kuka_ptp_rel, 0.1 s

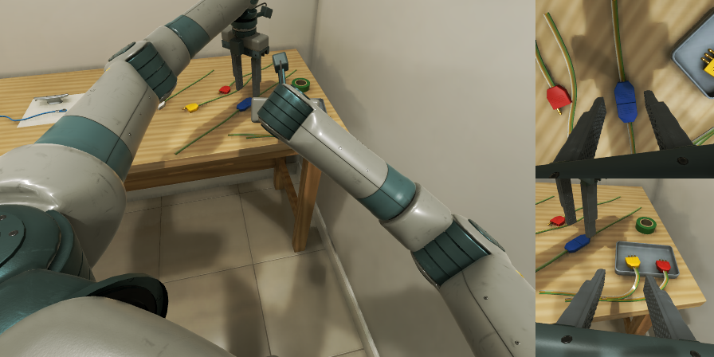R joints 61 -16 -69 90 10 -85 54, 633 323 113, 72 40 -56, 49 -87 0, 54. L joints 76 42 -56 52 66 -102 1, 740 513 53, 0 0 -100, -5 -100 0, 54. Torso joints 601. Camera 121 45 523, 55 35 -76, 54 -84 0

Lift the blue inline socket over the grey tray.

L: PTP_REL {A1 -0.72, A2 -0.21, A3 0.04, A4 -0.45, A5 -0.23, A6 0.88, A7 -0.25}
